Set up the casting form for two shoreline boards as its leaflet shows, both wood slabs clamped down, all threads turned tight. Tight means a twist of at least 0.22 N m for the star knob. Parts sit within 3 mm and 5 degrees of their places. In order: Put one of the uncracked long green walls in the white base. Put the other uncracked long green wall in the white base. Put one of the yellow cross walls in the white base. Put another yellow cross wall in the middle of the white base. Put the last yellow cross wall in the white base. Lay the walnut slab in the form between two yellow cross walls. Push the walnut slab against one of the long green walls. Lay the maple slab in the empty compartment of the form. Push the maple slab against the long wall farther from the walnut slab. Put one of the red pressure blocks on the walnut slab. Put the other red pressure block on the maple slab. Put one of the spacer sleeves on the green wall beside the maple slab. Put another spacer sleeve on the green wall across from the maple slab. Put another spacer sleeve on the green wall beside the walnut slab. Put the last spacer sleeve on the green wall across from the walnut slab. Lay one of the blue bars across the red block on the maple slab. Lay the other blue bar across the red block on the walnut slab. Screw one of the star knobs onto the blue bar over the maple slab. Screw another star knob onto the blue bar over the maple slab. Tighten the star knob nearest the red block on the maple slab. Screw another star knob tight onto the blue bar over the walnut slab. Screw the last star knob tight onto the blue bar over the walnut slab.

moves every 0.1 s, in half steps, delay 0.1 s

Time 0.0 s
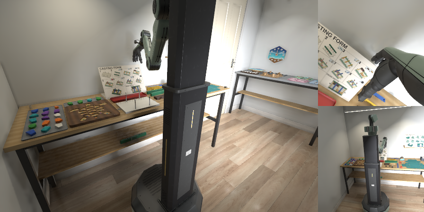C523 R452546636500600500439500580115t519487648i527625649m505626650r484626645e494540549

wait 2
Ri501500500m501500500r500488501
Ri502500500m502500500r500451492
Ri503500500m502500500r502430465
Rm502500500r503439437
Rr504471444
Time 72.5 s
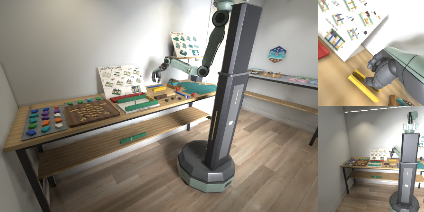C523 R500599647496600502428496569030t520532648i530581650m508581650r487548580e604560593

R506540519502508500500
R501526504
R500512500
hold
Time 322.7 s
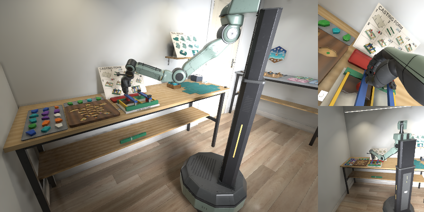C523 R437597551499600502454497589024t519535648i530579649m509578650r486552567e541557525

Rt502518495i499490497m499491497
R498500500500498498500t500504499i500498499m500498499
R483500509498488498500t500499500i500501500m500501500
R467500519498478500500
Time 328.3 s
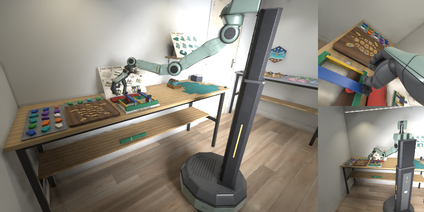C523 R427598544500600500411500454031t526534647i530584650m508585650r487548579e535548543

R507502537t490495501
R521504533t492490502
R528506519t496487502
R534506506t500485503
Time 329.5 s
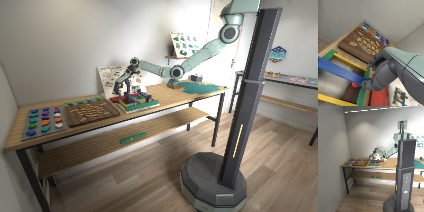C523 R432598543500600500411500454046t525519649i530584650m508585650r487548579e539553543

R469498510t496512499
R474498521t494510499
R481500530t491506499
R492502534t490500500
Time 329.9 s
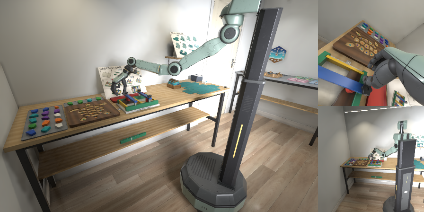C523 R426598545500600500411500454029t525537647i530584650m508585650r487548579e534546544

R501502528t491494501
Rt494491501
R502504502t496488502
Rt499488502
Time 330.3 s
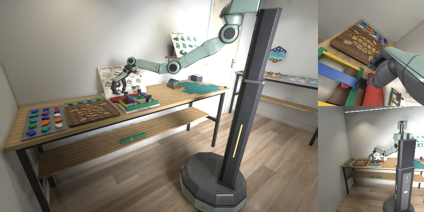C523 R426598549500600500411500454029t516537647i530584650m508585650r487548579e534545546

R504502499t501487502
Rt503487502
Rt504486502
R507504505t505485502
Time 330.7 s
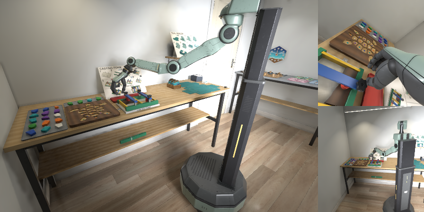C523 R425598548499600500411500454032t515533648i530584650m508585650r487548579e534545546

R514504511t506484502
R524504518t507484502
R534504516t508482502
R540506506t509482502
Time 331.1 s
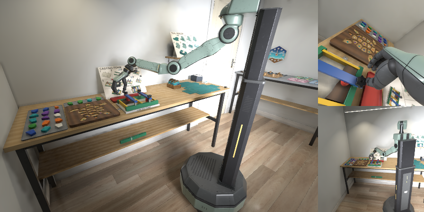C523 R428598552499600501412500453036t514529648i530584650m508585650r487548579e536548547

R537506491t510485501
R526500479t508496500
R513502475t500507500
R503502475t496511500
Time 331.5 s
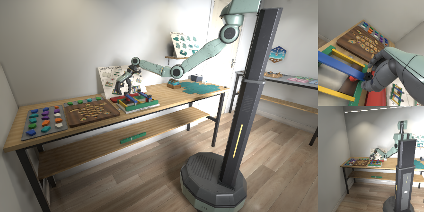C523 R434598549499600500411499454051t524515649i530584650m508585650r487548579e541554546

R493500477t495511499
R484498479t496509499
R473498485t497511499
R466498494t497515498
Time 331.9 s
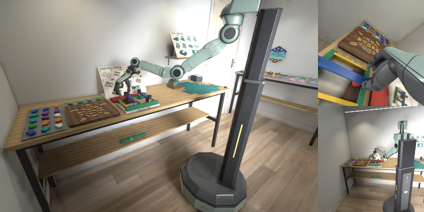C523 R432598543500600500411500454048t524518650i530584650m508585650r487548579e539553543

R467500508t494516498
R469500520t491518497
R478500533t488515497
R491502538t489504499
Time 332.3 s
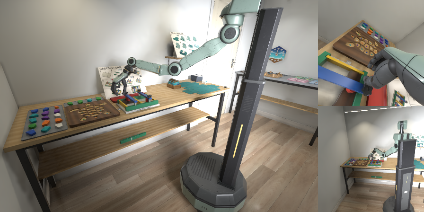C523 R427598544500600500411500454029t523537647i530584650m508585650r487548579e535548543

R507502535t493497500
R519500525t497493501
R525500513t500492502
R529502502t502490502
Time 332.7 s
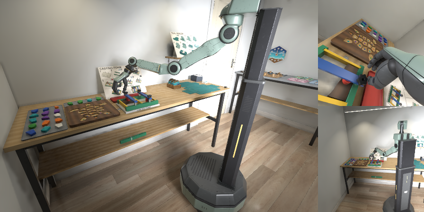C523 R429598552499600500411500454028t512538646i530584650m508585650r487548579e537548547

R529502492t505489503
R527504482t507488503
R517500470t510493502
R508498468t512498501
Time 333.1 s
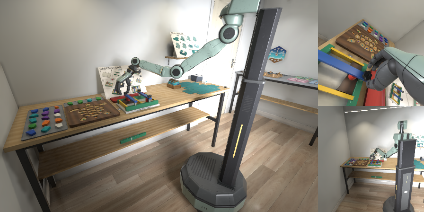C523 R434599550499600500411500454042t511523649i530584650m508585650r487548579e540553546

R508498490498500500500t511503500
R511496514498500502500t508507500
R513498524498500502500t504507499
R512498518498500502500t499504500
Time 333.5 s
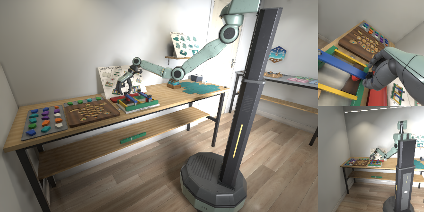C523 R436598549498600500411498454041t523524649i530584650m508585650r487548579e543557545

Rt496502500
hold
hold
hold
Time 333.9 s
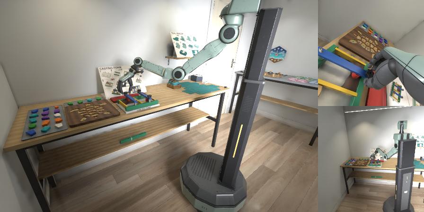C523 R437598551497600499412497453038t520527649i530584650m508585650r487548579e544558546

hold
hold
R500500500t499505500i501496500m500497501
R500502500t499506500i501494500m500496501
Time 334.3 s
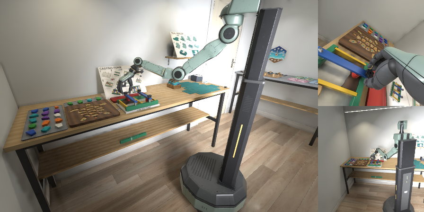C523 R437598551498600499411497454037t520528649i530584650m508585650r487548579e544558546

Rt500506500i500494500m500495500
Rt500506500i500494500m500494500
Rt500501500i500499500m500494500
R500500500500504500500t500502499i500497499m500499499
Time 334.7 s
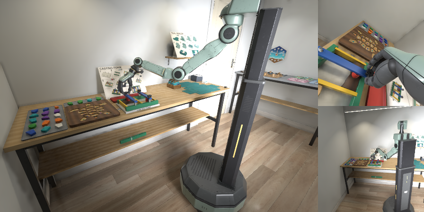C523 R437598551498600499411497454028t519532650i531579651m508580651r487548579e544558546

R500502500500528500500t501514496i499492498m499494497r500500499
R502502500500554500500t502526492i498487496m499490495r500500496
R502500500500564500500t504533488i497484495m499486494
R500500500500566500500t506533488i497483494m500485494r500500496
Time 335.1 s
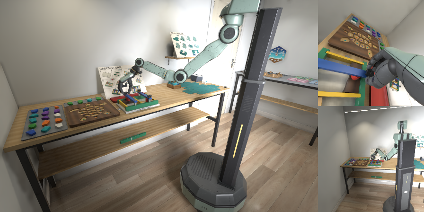C523 R437598551498600499402498480024t516535648i532577650m508579650r487548577e547562543

R498500500500568500500r500500497
R498498500502568500500t510531489r500500497
R500498502502568500500t512531489r500501497
R500498502502568500500
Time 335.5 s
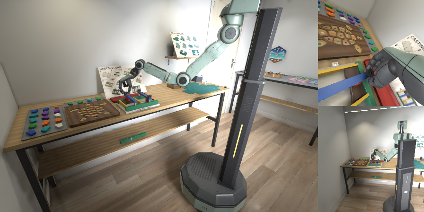C523 R437598550498600500405498530022t513536648i532575649m509579650r487548573e551566535

R500498502502566500500t514531488m498484493r500501497
R500498502502548500500
Rt515532488r500501497
R503498504500506500500
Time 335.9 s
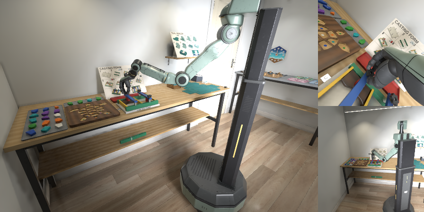C523 R437598550498600502424497565022t513536648i532575649m508579650r487550570e547564529

Rt516532488r500501498
hold
R501498504500524500500
R501500504500554500500t517532488r500501500
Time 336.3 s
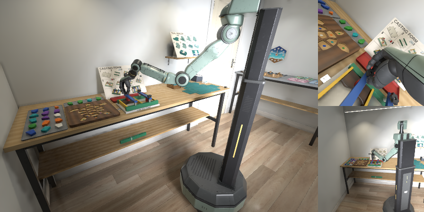C523 R437598550498600502426497567022t514536648i533576650m507578649r487551568e547564529

R500500502500560500500
R498498498500536500500t517532488i495482494m500489496
hold
Rt518532488i495480493m500492497
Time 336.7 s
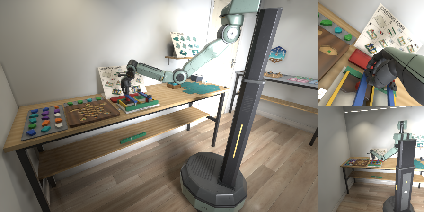C523 R438598551499600502451497587020t514536648i532578650m507573648r486552568e542559525

R495498497500502500500
Rt519533488
hold
Rt513522494i497486496m500495498
Rt503505499i499497499m500499499
R495498497t500499500i500501500m500501500
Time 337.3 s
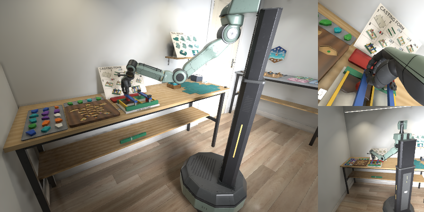C523 R438598551499600503451497587021t514536648i532578650m507574648r486552568e542558525

hold
Rt502499500i500501500m500501500
Rt502500500i500501500
R497500496500490500500t502497500i500504500m500503500
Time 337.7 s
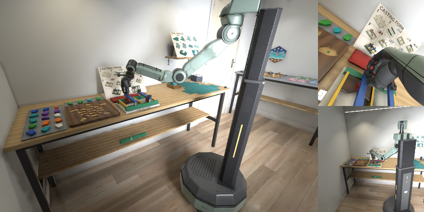C523 R438598551499600503452497588026t513533648i532580650m507576648r486552568e541558525

R498500498500462500500t504493500i499506500m501509501r500498504
R500500500500438500500t505491500i499506500m501512501r500499506
R502500502498430500500t504494501m501510501r500499506
R502500500498430500500t502498501m501503501r500499507
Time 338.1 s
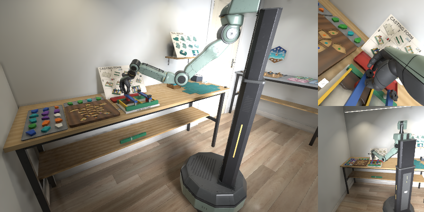C523 R437598551498600503426497568042t518525648i532586650m508586649r487550572e546562527

R502500500500432500500t501501500r500499506
R500500502500432500500i499500500m500498500r500499505
R500500502498450500500
hold
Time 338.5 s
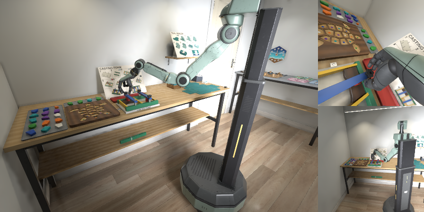C523 R437598551498600502403497524042t519526648i531587650m508587650r487549579e550566534

R500500500498496500500
hold
Ri500498500
Rt500503500i500495500m500496500
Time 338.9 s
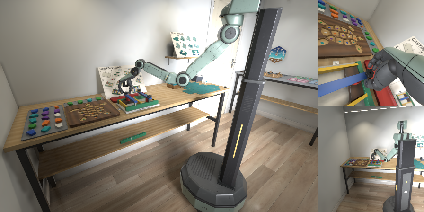C523 R437598551498600501402497519042t519526648i531587650m508587650r487549580e550566536

R502502500t500504500i500494500m500495500
R502502500i500494499m500495500
Rt500504500i500494499m500495500
Rt500503500i500494500m500495500
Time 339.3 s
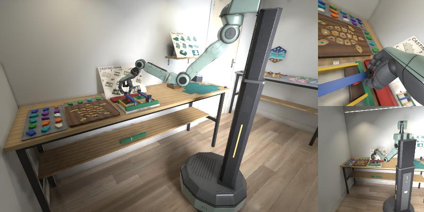C523 R437598551497600501402497519033t519529648i531580650m508582650r487549580e551566536

Rt500504500i500501500m500495500
Rt500504500i500501500m501500500
Rt500501500i500497499m500499499
R500500500500516500500t501512497i499490498m500493497r500500498
R500500500500544500500t502522493i498485496m499487495r500500496
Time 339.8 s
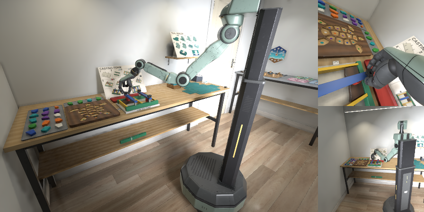C523 R437598551497600501402497521028t519532649i531579650m508580650r487549580e551566535

R500500498500562500500t503524492i498486496m499487495
R500500498502566500500t504520494i498488497m499490497r500500497
R500500500502568500500t507523493i498488497m500488496r500500497
R502498502500554500500t510526492i497487496m500486494r500500497
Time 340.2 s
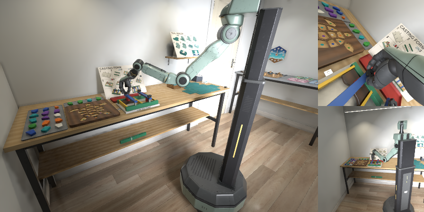C523 R437598550498600502422497562023t514535647i532575650m508579650r487549575e547563528

R502498502502526500500t512529490i497486495m499483493r500500497
Rt514529490r500501497
R505498503t515529490r500501497
Rt516529490r500501497
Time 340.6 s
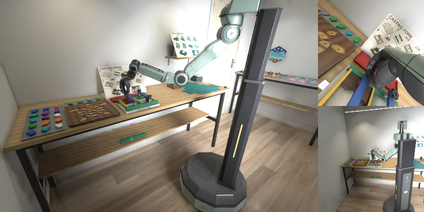C523 R437598550498600503434497575022t512536647i533575650m507578650r487550571e545562527

Rt508514497i497493498m500491497r500500499
Rt499500500i500499500m501500500r500499502
Rt499499500i499500500m500501500
hold
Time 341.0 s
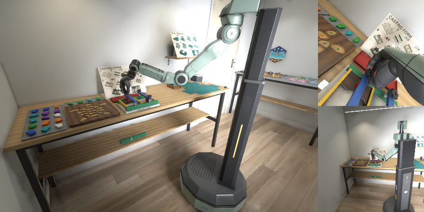C523 R437598551498600503434497575024t512534648i533577650m508578650r487549571e545562527

Rt500500499i499500500m500502500
Rt500499500i500500499m500502500
Rt501495500i500504499m500505500
Rt505490501i500510499m500508500r500500504
R500500500t506492501i499512500r500499506
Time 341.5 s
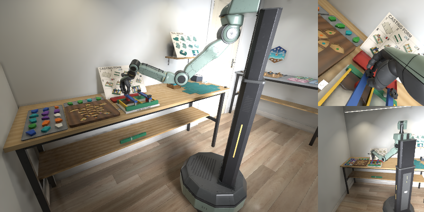C523 R437598551498600503434497575035t513529648i533582649m507584650r487549573e545562527

Rt506495501i498507500m501504500r500500506
Rr500500504
hold
Rt501500500
Ri500499501r500500501
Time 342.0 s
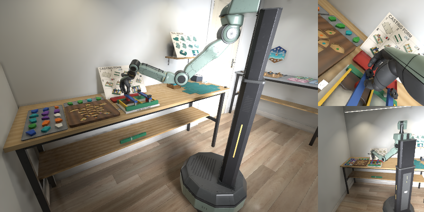C523 R437598551498600503434497575045t519524648i531589649m508588650r487549579e545562527

hold
hold
R504480501
R513458506498504500500
R538448519498510500500
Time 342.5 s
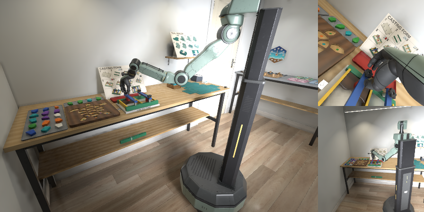C523 R438595551498600503434497575045t519524648i531588650m508588650r487549580e545562527

R568452534500514500500
R588474542500518498500
R595496547500522498500
R597506546500522498500
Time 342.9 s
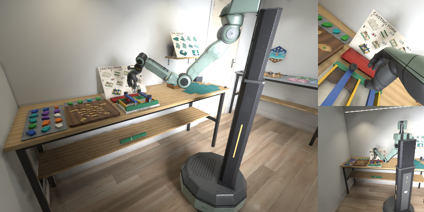C523 R456587560498600502446497584045t519524648i531588650m508588650r487549580e554570530

R597508548502522498500
R597510548502522498500
R599510548500524498500
R599510548500524498500
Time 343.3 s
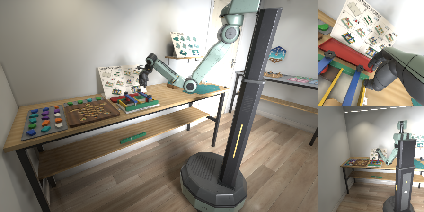C523 R475589569498600503459497591045t519524648i531588650m508588650r487549580e564576532

R597510548499522496500
R597512548499522496500
R597510546502522498500
R597510546502522498500
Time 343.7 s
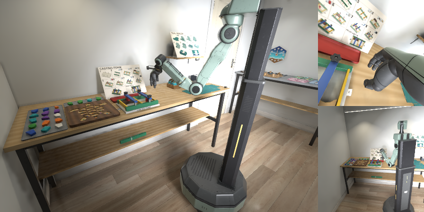C523 R499591581499600503477497597045t519524648i531588650m508588650r487549580e580584534

R599510548500522498500
R599510548500524498500
R597510548500524498500
R597510548502522498500
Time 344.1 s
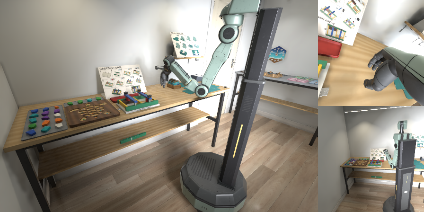C523 R521593591499600502494498600045t519524648i531588650m508588650r487549580e592587535

R597508548502522498500
R597508546502522498500
R599510548502522498500
R597510548500522498500
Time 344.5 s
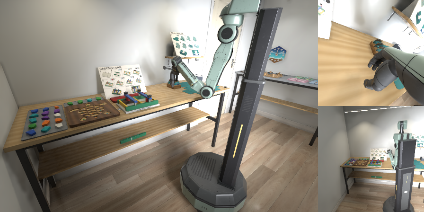C523 R540594600500600502508498600045t519524648i531588650m508588650r487549580e600589534

R597508548500522498500
R597508546502524498500
R597508546502524498500
R597510548502522498500
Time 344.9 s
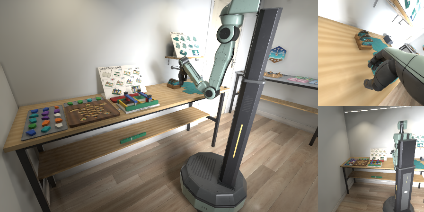C523 R561596611500600502526498597045t519524648i531588650m508588650r487549580e608590533

R597510548502522498500
R597510546502522498500
R597508546502522498500
R597508548502522498500
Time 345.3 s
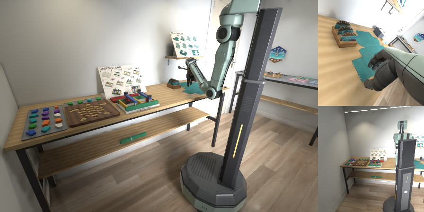C523 R583598621501600502541498591045t519524648i531588650m508588650r487549580e612590532

R597510548502522498500
R597508548502524498500
R597508548502524498500
R597510548502522498500
